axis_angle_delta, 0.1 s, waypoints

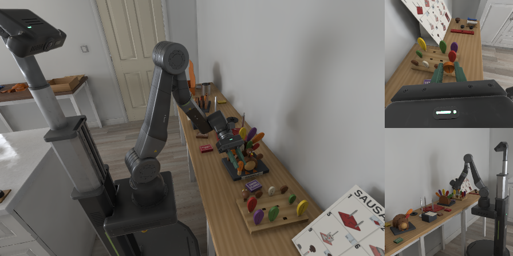R 460 -69 185, 18 -83 -53, -97 -25 6, 27. Base. Camera 186 -610 744, 13 84 -53, 98 -19 -5

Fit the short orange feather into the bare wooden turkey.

position: -3.9 10.9 1.8; rotation: -0.16 0.22 0.96 11.0; gripper: 0.0
base: 0.0 0.0 0.0
